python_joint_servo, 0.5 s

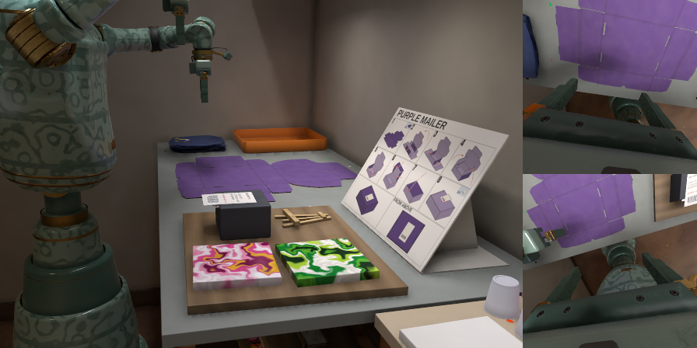R joints 132 5 -91 92 -89 111 -129, 345 48 1255, 0 0 -100, 0 -100 0, 110. L joints 98 57 -87 118 -125 115 -157, 412 254 1077, 1 1 -100, 0 -100 -1, 110. Torso joints 373. Base. Camera 362 -1334 1237, 15 95 -26, 99 -15 1
right.servo_j([2.312, 0.082, -1.595, 1.597, -1.555, 1.933, -2.257])
right.gripper.move(0.110)
left.servo_j([1.715, 1.004, -1.522, 2.066, -2.180, 2.011, -2.747])
left.gripper.move(0.110)
torso.move(0.373)
base.move(0.000, 0.000, 0.000)

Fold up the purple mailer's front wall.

right.servo_j([2.312, 0.087, -1.593, 1.604, -1.555, 1.932, -2.254])
left.servo_j([1.716, 1.000, -1.522, 2.068, -2.181, 2.014, -2.744])
base.move(0.016, 0.097, 0.033)
